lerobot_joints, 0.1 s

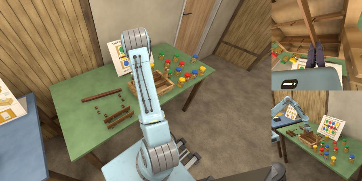R joints 18 46 -12 102 -23 32 -18, 525 -283 97, -3 -28 -96, 5 96 -28, 3. Torso joints 527. Base. Camera 5 140 752, 55 -38 -74, -57 -82 0
{"j1.pos": 17.9, "j2.pos": 46.3, "j3.pos": -11.7, "j4.pos": 101.8, "j5.pos": -22.9, "j6.pos": 32.2, "j7.pos": -18.2, "grip.pos": 4, "t1.pos": 526.8, "forward.pos": 0.0, "left.pos": 0.0, "turn_left.pos": 0.0}

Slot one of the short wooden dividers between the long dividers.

{"j1.pos": 17.9, "j2.pos": 46.8, "j3.pos": -11.7, "j4.pos": 101.8, "j5.pos": -22.8, "j6.pos": 31.7, "j7.pos": -18.0, "grip.pos": 0, "t1.pos": 526.7, "forward.pos": 0.0, "left.pos": 0.0, "turn_left.pos": 0.0}
